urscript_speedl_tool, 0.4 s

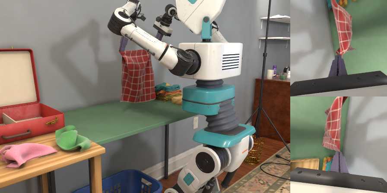R 57 30 1679, -38 88 30, -58 -48 66, 2. L -134 30 1503, -28 88 38, 61 46 -64, 2. Base. Camera 421, 0 20 98, 100 0 0

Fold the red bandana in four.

speedl(in_tool([-0.004, 0.055, 0.062, 0.03, -0.03, -0.01]), a=5) # right
rq_move(255) # right
speedl(in_tool([-0.004, -0.055, 0.063, 0.00, 0.00, 0.00]), a=5) # left
rq_move(255) # left
set_base([0.000, 0.000, 0.000])
